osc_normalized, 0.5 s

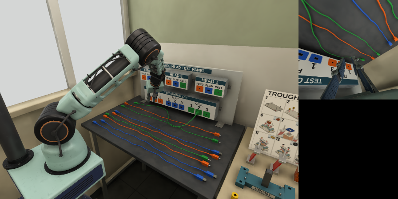R 669 123 109, 35 45 -82, -79 61 0, 25. Base. Camera -134 -508 570, 71 57 -41, 62 -79 -3

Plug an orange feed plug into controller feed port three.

[-0.018, 0.739, -0.042, 0.009, 0.000, 0.515, 0.64, 0.000, 0.000, 0.000]
